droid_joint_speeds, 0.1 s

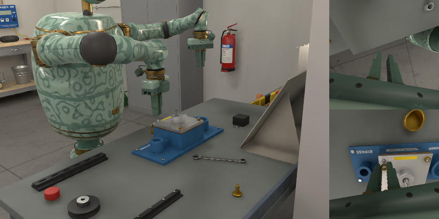R joints 104 33 -102 122 -119 95 -110, 379 -106 127, 0 0 -100, 18 98 0, 12. L joints 93 72 -73 114 139 -128 34, 418 361 212, 0 0 -100, -80 -59 0, 13. Torso joints 331. Base. Camera 799 -1126 491, -34 89 -31, 94 35 -4

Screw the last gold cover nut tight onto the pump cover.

[-0.06, -0.01, -0.04, -0.01, -0.06, -0.05, 0.03, 1.00, 0.00, 0.00, 0.00, 0.00, 0.00, 0.00, 0.00, 0.88, 0.000, 0.000, 0.000, 0.00]
